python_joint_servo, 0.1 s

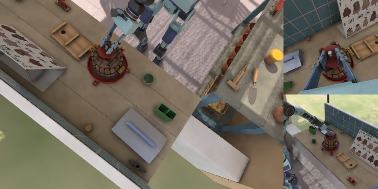R joints 6 26 19 111 99 -19 90, 658 46 268, 66 -10 -75, -15 -99 0, 33. Torso joints 394. Base. Camera 944 368 1019, -29 -6 -96, -67 73 16
arm.servo_j([0.107, 0.446, 0.330, 1.938, 1.723, -0.339, 1.571])
arm.gripper.move(0.033)
torso.move(0.394)
base.move(0.000, 0.000, 0.000)

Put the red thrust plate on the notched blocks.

arm.gripper.move(0.046)
